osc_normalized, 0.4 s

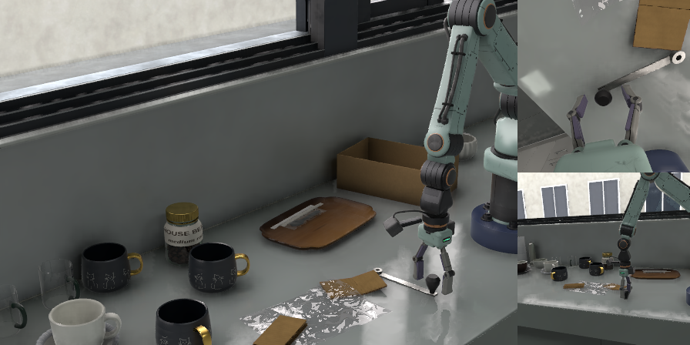R 307 77 29, 0 0 -100, 0 -100 0, 58. Camera 1290 1015 731, -52 -78 -35, -83 56 -3

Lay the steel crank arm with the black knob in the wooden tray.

[-0.001, -0.002, -0.008, 0.000, 0.000, 0.000, -0.26]
